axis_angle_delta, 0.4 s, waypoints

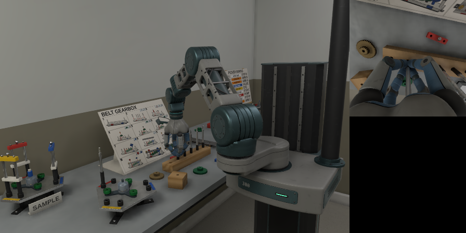R 19 -426 70, 0 0 -100, -83 56 0, 6, tips 0 -12 157, 13 0 157, 0 13 157, -12 0 157. Base. Camera 901 335 492, -74 -64 -22, -65 76 -4

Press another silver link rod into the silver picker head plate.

position: 0.2 0.0 5.6; gripper: 0.0; thumb: 0.0 2.1 -1.3; index: -3.0 0.0 -2.2; middle: 0.0 -3.0 -2.1; ring: 3.2 0.0 -2.4
base: 0.0 0.0 0.0
